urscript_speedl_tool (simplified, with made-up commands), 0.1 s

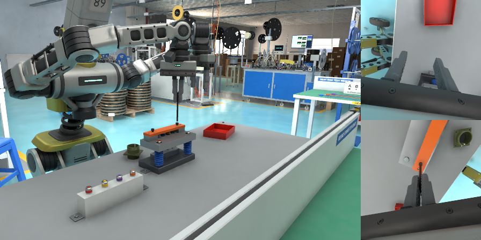R -5 142 876, 0 100 0, -100 0 9, 5. L 78 121 1092, 0 100 0, 76 0 -65, 50. Base. Camera 1143, 1 24 97, 100 -2 0

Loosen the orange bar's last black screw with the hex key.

right: speedl(in_tool([0.004, -0.001, 0.000, 0.00, 0.02, 2.23]), a=5)
right: rq_move(255)
left: speedl(in_tool([0.000, 0.000, 0.000, 0.00, 0.00, 0.00]), a=5)
left: rq_move(140)
set_base([0.000, 0.000, 0.00])
